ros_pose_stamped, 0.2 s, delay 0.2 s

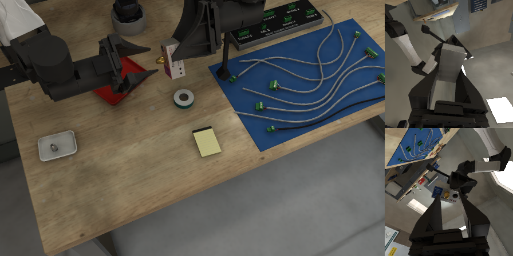R 332 -53 1010, -1 100 -3, -87 1 50, 42. L 345 -6 1024, -1 -100 3, 89 0 46, 40. Camera 777 -190 1540, -44 25 -86, 42 91 4
right_pose: {position: {x: 0.3322, y: -0.0535, z: 1.0096}, orientation: {x: -0.364, y: 0.619, z: 0.603, w: 0.346}}
right_gripper: {position: 0.0419}
left_pose: {position: {x: 0.3450, y: -0.0057, z: 1.0245}, orientation: {x: 0.599, y: 0.358, z: -0.375, w: 0.610}}
left_gripper: {position: 0.0398}

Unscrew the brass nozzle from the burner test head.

right_pose: {position: {x: 0.3350, y: -0.0495, z: 1.0114}, orientation: {x: -0.073, y: 0.714, z: 0.694, w: 0.064}}
right_gripper: {position: 0.0417}
left_pose: {position: {x: 0.3340, y: -0.0056, z: 1.0197}, orientation: {x: 0.697, y: 0.088, z: -0.098, w: 0.705}}
left_gripper: {position: 0.0298}
